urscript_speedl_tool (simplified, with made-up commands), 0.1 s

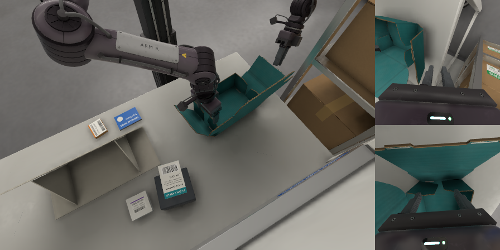R 42 638 365, 10 99 4, -60 3 80, 84. L 354 628 598, -24 83 -50, 71 50 50, 21. Base. Camera 734, -5 90 44, 100 6 0

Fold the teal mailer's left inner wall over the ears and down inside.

right: speedl(in_tool([-0.002, -0.003, 0.002, 0.00, 0.00, 0.00]), a=5)
right: rq_move(60)
left: speedl(in_tool([0.021, -0.149, 0.079, 0.18, -0.05, -0.10]), a=5)
left: rq_move(170)
set_base([0.000, 0.000, 0.00])
